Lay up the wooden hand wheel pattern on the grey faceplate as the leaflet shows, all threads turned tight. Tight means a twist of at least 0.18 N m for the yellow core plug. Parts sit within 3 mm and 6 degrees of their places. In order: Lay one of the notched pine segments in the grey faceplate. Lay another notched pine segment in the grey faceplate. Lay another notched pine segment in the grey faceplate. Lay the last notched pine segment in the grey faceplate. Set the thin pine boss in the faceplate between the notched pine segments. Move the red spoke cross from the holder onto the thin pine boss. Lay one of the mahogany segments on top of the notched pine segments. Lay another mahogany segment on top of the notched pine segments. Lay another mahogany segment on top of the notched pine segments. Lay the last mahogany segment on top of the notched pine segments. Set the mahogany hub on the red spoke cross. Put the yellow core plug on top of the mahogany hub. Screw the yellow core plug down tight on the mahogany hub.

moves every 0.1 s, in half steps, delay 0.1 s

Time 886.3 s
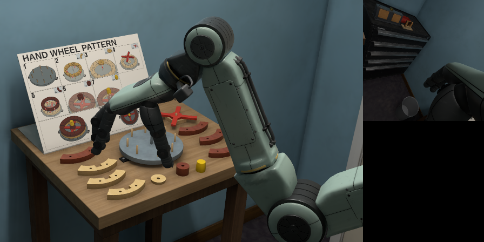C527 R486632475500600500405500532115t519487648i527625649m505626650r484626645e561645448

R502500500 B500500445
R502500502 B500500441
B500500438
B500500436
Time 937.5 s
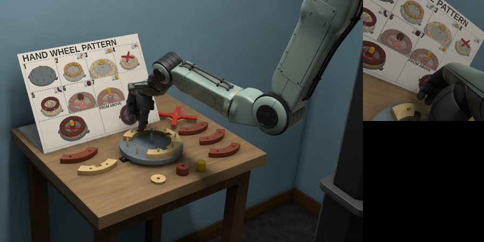C527 R479693624491599505460492592038t520527649i531584650m508585650r486549579e566640543

R450500407510490519500
R450502405510490521500
R450504407510488521500
R451504409510488521500
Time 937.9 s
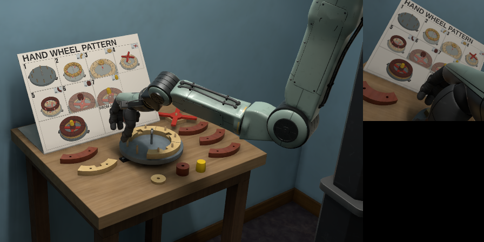C527 R467693604476596512456478587038t520528649i531584650m508585650r486549580e573642533

R453508412510490519500
R460520428510492515500
R473530448505494510500
R485530473501496506500
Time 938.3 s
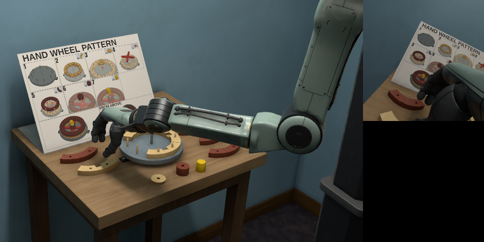C527 R457695587463591518454466582038t520528649i531584650m508585650r486549580e577643528

R495522490
R500512498
R500504500500500500500
hold
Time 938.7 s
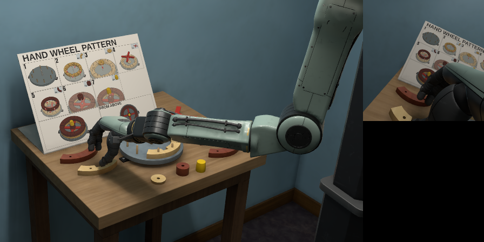C527 R456699584461591517453465581038t520528649i531584650m508585650r486549580e577643528

hold
R500500502497500494500
R498498502495500488500
R496498502492500481500
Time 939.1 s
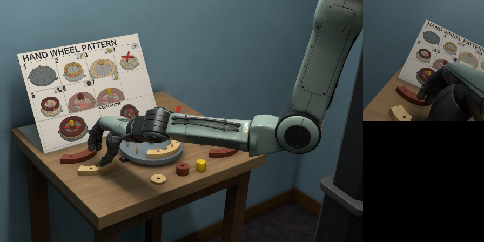C527 R456700584464592516453467582038t520528649i531584650m508585650r486549580e576643528

R494500503487500473500
R494504503485500469500
R494510503487500469500
R494520503487500471500
